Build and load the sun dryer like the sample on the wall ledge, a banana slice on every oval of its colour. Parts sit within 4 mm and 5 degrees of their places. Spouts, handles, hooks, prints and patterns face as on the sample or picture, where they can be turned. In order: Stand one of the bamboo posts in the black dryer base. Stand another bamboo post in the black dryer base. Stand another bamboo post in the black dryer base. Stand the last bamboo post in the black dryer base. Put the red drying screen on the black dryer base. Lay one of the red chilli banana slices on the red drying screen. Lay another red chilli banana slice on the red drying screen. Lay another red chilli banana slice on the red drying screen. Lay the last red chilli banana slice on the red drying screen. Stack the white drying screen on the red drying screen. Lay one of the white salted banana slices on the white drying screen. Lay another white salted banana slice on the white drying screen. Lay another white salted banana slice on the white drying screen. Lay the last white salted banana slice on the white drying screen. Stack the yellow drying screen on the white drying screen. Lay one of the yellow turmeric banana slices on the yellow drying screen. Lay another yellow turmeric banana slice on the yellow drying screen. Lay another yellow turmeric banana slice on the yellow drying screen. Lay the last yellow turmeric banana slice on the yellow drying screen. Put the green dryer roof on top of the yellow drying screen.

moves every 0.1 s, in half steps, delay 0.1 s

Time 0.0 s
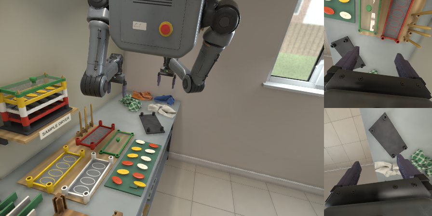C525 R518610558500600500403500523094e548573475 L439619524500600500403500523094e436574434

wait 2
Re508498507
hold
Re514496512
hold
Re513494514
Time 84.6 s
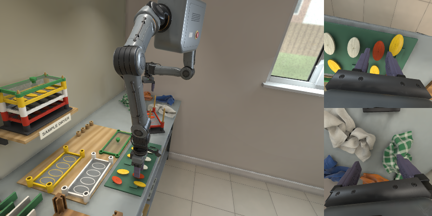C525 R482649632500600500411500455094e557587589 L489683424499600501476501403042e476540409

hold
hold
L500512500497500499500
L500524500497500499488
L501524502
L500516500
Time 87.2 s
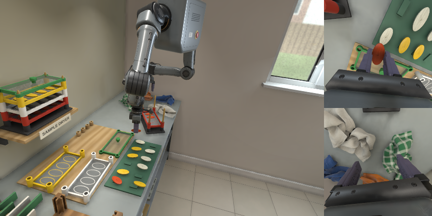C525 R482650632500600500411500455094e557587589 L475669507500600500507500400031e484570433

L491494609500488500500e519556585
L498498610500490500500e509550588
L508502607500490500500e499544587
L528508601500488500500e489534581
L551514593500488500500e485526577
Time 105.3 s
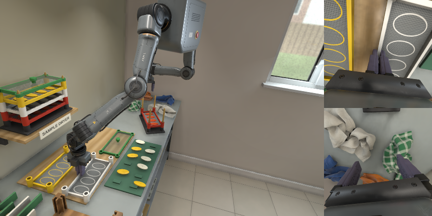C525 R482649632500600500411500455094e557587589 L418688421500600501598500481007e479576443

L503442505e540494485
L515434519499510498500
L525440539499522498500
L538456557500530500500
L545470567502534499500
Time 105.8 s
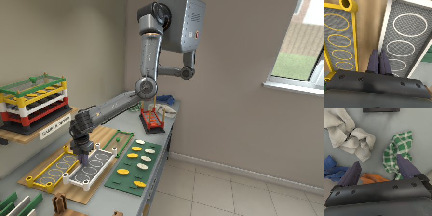C525 R482650632500600500411500455094e557587589 L423673429500600500594500467007e494575441

L545476571502536499500
L541476571500536500500
L544476572500536500500
L546476573501536497500
L546476573501536497500
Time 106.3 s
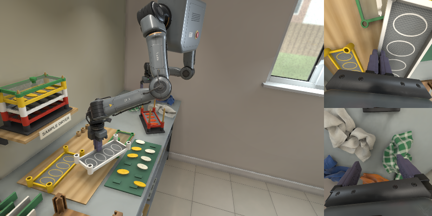C525 R482650632500600500411500455094e557587589 L437666450500600500575500434007e508573442

L543476570500536500500e535484493
L544476569500536500500e533482489
L544476569500536500500e527484492
L544476572502538499500e525484491
L544476572501538502500e521482489
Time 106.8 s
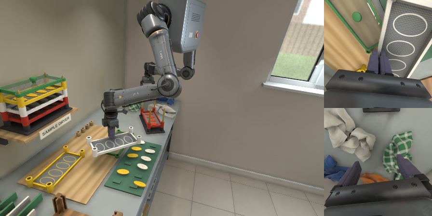C525 R482649632500600500411500455094e557587589 L449659470500600500547500412007e517569440

L544474569501536502500e517482486
L545474571500536500500e508486486
L544474572500536500500e500488487
L544474572500536500500e491490484
L543476570500536500500e482494484
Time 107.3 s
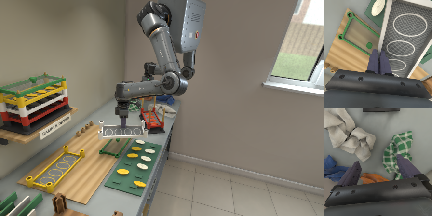C525 R482649632500600500411500455094e557587589 L460653488499600500518500402007e519564435

L543476570500536500500e467500481
L543476570500536500500e456504483
L544474569500536500500e451510490
L546476573500536500500e451518502
L545476574500536500500e457526517
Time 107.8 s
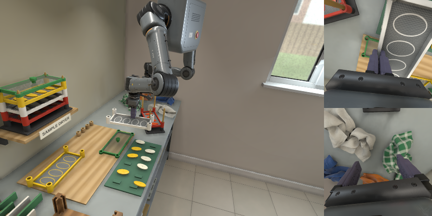C525 R482650632500600500411500455094e557588590 L472646508499600500483500401007e506566431

L546476573500536500500e465530532
L545476571500536500500
L545478571500536500500
L546480573499536498500
L545486574499536498500
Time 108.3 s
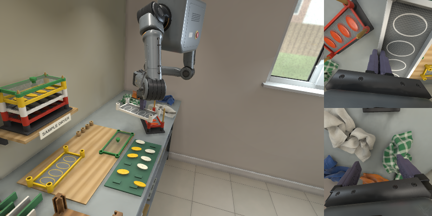C525 R482650632500600500411500455094e557587589 L485640528499600500450499413007e499576443

L544490572500536500500
L543496570500536500500
L544498572501536497500e504528575
L546498573502536499500e507524576
L545500571500536500500e503522576
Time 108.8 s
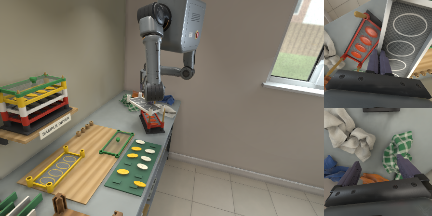C525 R482650632500600500411500455094e557587589 L498638550499600501421500439007e499584462

L543500570500536500500e502516574
L544500569500534500500
L541502562500532500500
L535506556500530500500
L525506541500522500500
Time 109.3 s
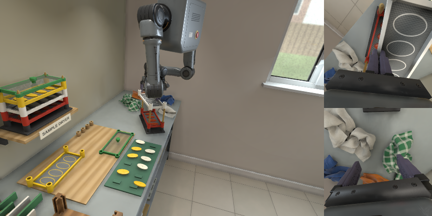C525 R482650632500600500411500455094e557587589 L509639567499600500406499466007e498587482

L516506525500512500500
L508504511500506500500
hold
hold
hold
hold
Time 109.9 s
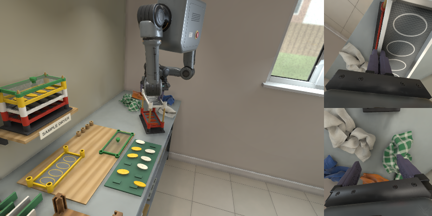C525 R482650632500600500411500455094e557587589 L511640569499600500405499470007e497587486

L500514500499500498500
L500530500
L499536498
L500538500
L501546502
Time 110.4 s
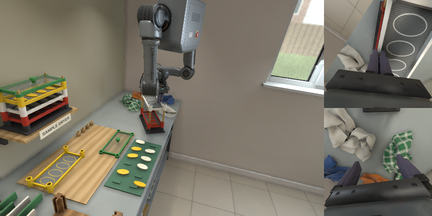C525 R482650632500600500411500455094e557587589 L511648569500600500405500470007e490588487

L501558502
L500566500
L497566499
L497554499
L500540500500500500500
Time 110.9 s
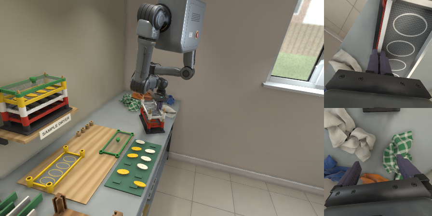C525 R482650632500600500411500455094e557587589 L510665569500600500405500470007e477587493

L501528502
L501522502500500500516
L500514500
hold
hold
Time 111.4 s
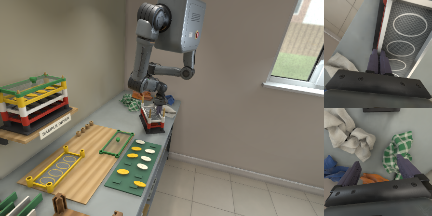C525 R482650632500600500411500455094e557587589 L511670569500600500405500470014e475587495

hold
hold
hold
hold
L500472500
L499442494500498500500
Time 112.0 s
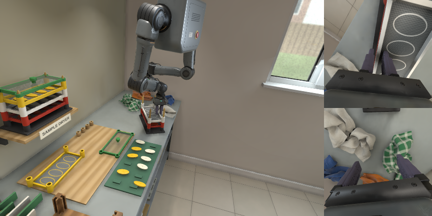C525 R482649632500600500411500455094e557587589 L511667569500600500405500470023e476587494

L493426474500490500500
L483424452498482501500
L474432430498474501500
L470440419500470500519e552492403
L469444417498468501500e553484405
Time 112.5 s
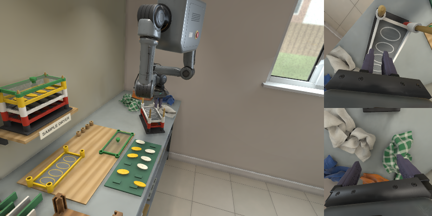C525 R482650632500600500411500455094e557587589 L506648555501600500412501453023e489587472

L470448419498468501500e550476407
L470462416498468501500e531470410
L469478414498468501500e509466411
L467490411500466500500e490462410
L467500411500464500500e474456410
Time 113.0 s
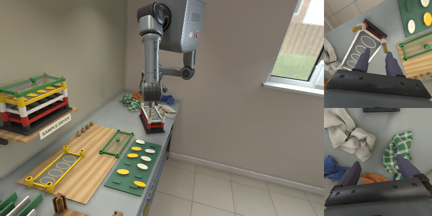C525 R482649632500600500411500455094e557587589 L497639532501600500431500428042e495579447

L467516413498466501500e445454416
L470532419500468500500e409454429
L473554428500472500500e362456452
L476572435500476500500e355454476
L475582436500476500500e396456484
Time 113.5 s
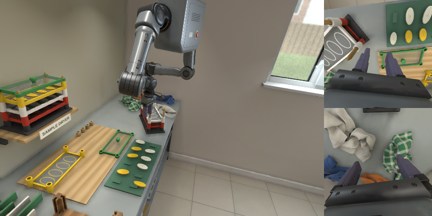C525 R481649632500600500411500455094e557587589 L488653509500600500456500410042e467566431

L478584435500476500500e447466486
L482584442500476500500e481482490
L483584452502480499500
L488584470502488499500
L494576485500496500500
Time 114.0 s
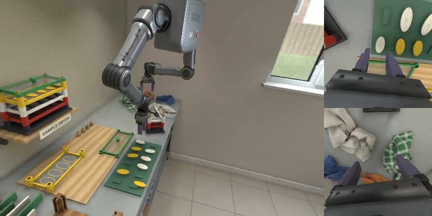C525 R482650632500600500411500455094e557587589 L484674497501600500472500404042e462563430

L499556498
L500536500
L502518499
hold
L500500500
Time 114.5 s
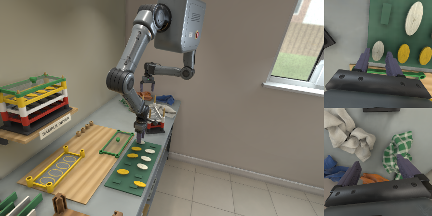C525 R482649632500600500411500455094e557587589 L484683496500600500473500404042e464567433

hold
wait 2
L501514502
L501526502500502500488
L501524502
L500516500
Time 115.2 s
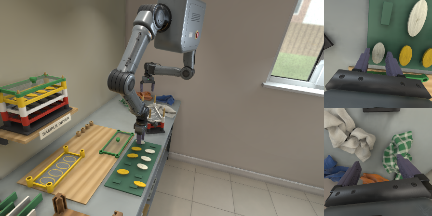C525 R482649632500600500411500455094e557587589 L484687497500600500472500404042e465568435

L500508500
hold
L500502500
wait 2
L498476513500498500500e489494497
L495452528500496500500
